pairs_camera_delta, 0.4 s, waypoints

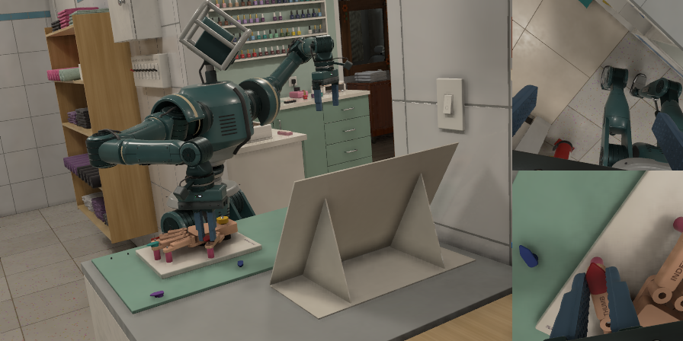R -118 157 1375, 10 97 23, -97 4 25, 17. L 251 -231 1995, 11 97 22, -58 24 -78, 110. Base. Camera 529, -11 -97 -22

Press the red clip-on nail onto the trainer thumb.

R: position x=+2 y=+8 z=+2 rotation rx=-0.7 ry=+0.3 rz=-0.4 grip=-17 | L: position x=+0 y=+0 z=+0 | base forward=+0 left=+0 turn_left=+0.0
